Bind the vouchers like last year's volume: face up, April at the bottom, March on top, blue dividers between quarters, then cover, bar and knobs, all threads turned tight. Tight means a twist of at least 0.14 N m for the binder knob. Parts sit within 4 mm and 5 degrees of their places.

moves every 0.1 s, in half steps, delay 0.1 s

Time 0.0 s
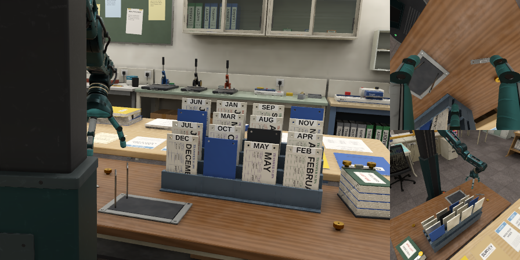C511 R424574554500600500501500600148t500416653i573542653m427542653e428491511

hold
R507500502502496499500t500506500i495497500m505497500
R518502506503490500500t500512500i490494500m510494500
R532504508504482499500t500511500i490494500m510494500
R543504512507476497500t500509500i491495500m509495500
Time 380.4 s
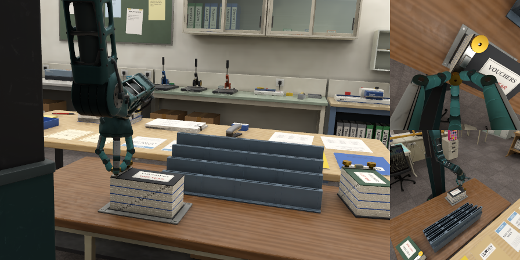C511 R444583527500600500596500471019t500482652i516509652m485509651e448523457

R502500499500508500500t500502499i497498499m503498499
Rt500499500i501500500m499500500
R502498499t500499500i501501500m499501500
R502490499t500499500i501501500m499501500
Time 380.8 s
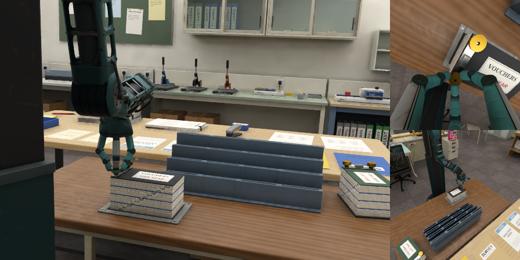C511 R444583527500600500595500468022t500481652i518510652m484509652e448523457

R502478499t500498499i502501499m498501499
R499466496500496500500t500493500i506504500m493504500
R499460493500490500500t500488500i510506500m489506500
R498454488500480500500m490506501
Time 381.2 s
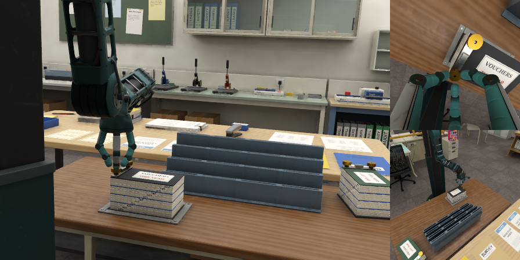C511 R444579527500600500595500469028t500477652i520512652m482511651e448523456

R499450483500472500500
R501446469498468501500
R501446456498468501500
R500460462500476500500
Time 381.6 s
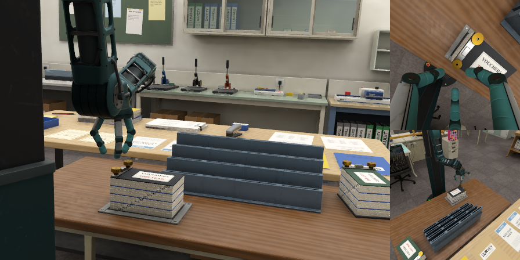C511 R444568522500600500599500487049t500467652i529516652m472516652e448523456

R498482481
hold
R498502501497500500500
hold
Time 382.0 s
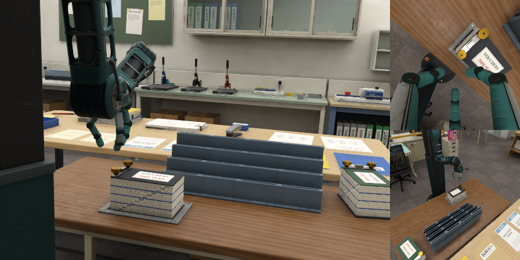C511 R444563517500600501600500497049t500467652i529517652m472516652e448524455

hold
hold
hold
hold
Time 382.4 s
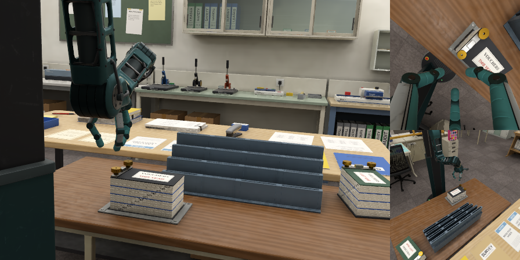C511 R444563517500600500600500498049t500467652i529517652m472516652e448524455

hold
hold
hold
hold
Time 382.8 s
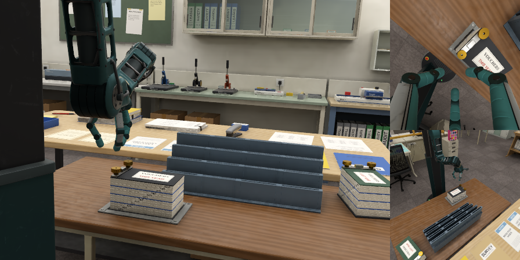C511 R444563517500600500600500497049t500467652i529517652m472516652e448524455

hold
hold
hold
hold
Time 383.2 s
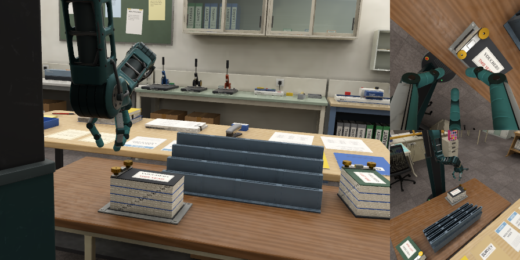C511 R444563517500600500600500497049t500467652i529517652m472516652e448524455

hold
hold
hold
hold
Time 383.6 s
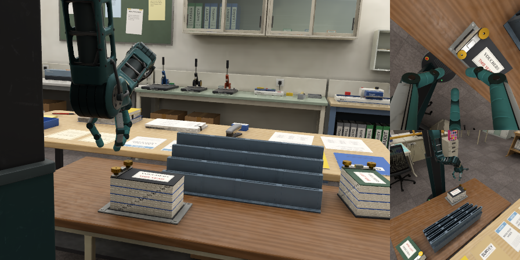C511 R444563517500600500600500497049t500467652i529517652m472516652e448524455

done
